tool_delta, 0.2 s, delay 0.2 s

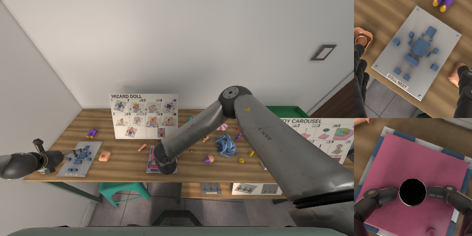R -81 651 316, -19 82 54, 91 -6 41, 35, tips 0 -30 129, 23 102 129, 0 23 131, -23 102 129. L -555 555 264, -28 82 50, 87 -1 50, 126, tips 0 76 145, 23 -74 147, 0 -74 147, -23 -74 147. Base. Head 0 46. Camera 679, 0 72 69, 100 0 0

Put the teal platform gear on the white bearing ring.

R502503450500500500504t500500500i500500500m500504500r500500500 L500500500 B500500500
